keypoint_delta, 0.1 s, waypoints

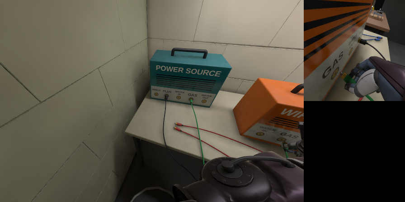R 646 500 200, -1 90 44, 93 17 -33, 10, tips 17 28 104, 21 51 106, 4 49 104, -9 36 47, -18 35 43. Base. Head -28 43. Camera 1360, 0 68 73, 100 0 0

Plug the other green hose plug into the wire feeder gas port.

R499507503510501496492497502t501522491i497485494m500496498r500500500l501499500 B500500500
